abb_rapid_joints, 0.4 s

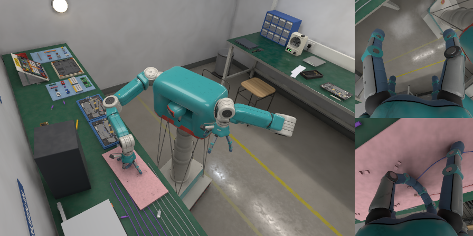R joints 74 26 -71 80 -105 87 63, 484 -65 18, 0 -1 -100, -100 -8 0, 0, tips 0 -4 111, 84 0 118, 0 5 111, -87 0 116. L joints 115 102 -74 130 -51 103 -33, 271 341 339, 0 0 -100, 0 -100 0, 126, tips 0 73 123, 73 0 123, 0 -73 123, -73 0 123. Torso joints 405. Base. Camera 1041 605 1181, -62 -41 -67, -60 80 7
T_ROB_R: MoveAbsJ [73.9,25.6,-70.6,80.4,-104.7,87.0,63.0], vmax, fine, tool0;
T_ROB_R: g_MoveTo 0.0;
T_ROB_R: Set_thumb [0.0,-4.4,110.8];
T_ROB_R: Set_index [83.5,0.0,118.4];
T_ROB_R: Set_middle [0.0,5.3,110.9];
T_ROB_R: Set_ring [-86.7,0.0,116.3];
T_ROB_L: MoveAbsJ [115.3,101.8,-74.3,129.5,-50.7,103.3,-33.3], vmax, fine, tool0;
T_ROB_L: g_MoveTo 126.1;
T_ROB_L: Set_thumb [0.0,72.7,123.1];
T_ROB_L: Set_index [72.8,0.0,123.1];
T_ROB_L: Set_middle [0.0,-72.8,123.1];
T_ROB_L: Set_ring [-72.8,0.0,123.1];
Set_torso [405.3];
Set_base [0.0,0.0,0.0];

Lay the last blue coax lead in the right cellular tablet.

T_ROB_R: MoveAbsJ [71.1,41.6,-58.3,97.3,-93.3,85.6,62.0], vmax, fine, tool0;
T_ROB_R: Set_thumb [0.0,-1.5,108.9];
T_ROB_R: Set_index [88.2,0.0,115.7];
T_ROB_R: Set_middle [0.0,1.3,107.9];
T_ROB_R: Set_ring [-87.7,0.0,115.4];
